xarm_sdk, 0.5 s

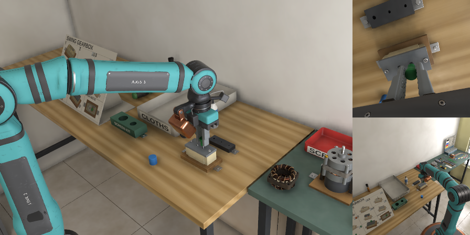R 549 -185 88, 0 1 -100, -10 -99 -1, 19. Camera -139 -850 762, 57 64 -52, 71 -70 -9
arm.set_servo_cartesian([548.9, -184.8, 87.7, -179.6, 0.0, -5.8])
arm.set_gripper_position(147)

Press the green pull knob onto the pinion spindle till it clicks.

arm.set_servo_cartesian([548.9, -184.7, 105.2, -179.6, 0.1, -5.8])
arm.set_gripper_position(263)
